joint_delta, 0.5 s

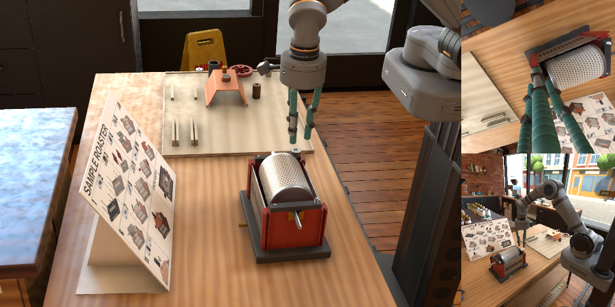R joints -93 86 36 89 -18 65 147, 451 209 203, -1 0 -100, -38 92 1, 31. Torso joints 874. Base. Camera 743 1319 877, -10 -83 -54, -99 11 2

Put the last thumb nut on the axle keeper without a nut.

R502504498502502500493500 B500481500
